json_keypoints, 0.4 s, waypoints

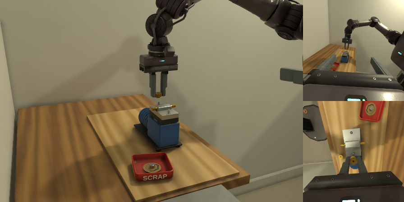R 568 -289 167, 0 0 -100, 100 -5 0, 23. L 513 173 334, -3 -99 -10, -100 2 7, 110. Base. Camera 963 470 434, -42 -85 -33, -90 44 1
{"right": {"points": [568.0, -287.9, 287.3, 546.1, -287.5, 167.3, 589.4, -289.5, 167.3]}, "left": {"points": [516.5, 292.3, 346.2, 447.8, 174.6, 338.6, 577.5, 171.4, 329.1]}, "base": [0.0, 0.0, 0.000]}

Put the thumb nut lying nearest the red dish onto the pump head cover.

{"right": {"points": [569.7, -281.4, 281.5, 551.9, -280.3, 161.6, 586.0, -281.9, 161.4]}, "left": {"points": [516.2, 292.2, 346.4, 447.6, 174.4, 338.7, 577.2, 171.3, 329.3]}, "base": [0.1, -0.1, 0.000]}
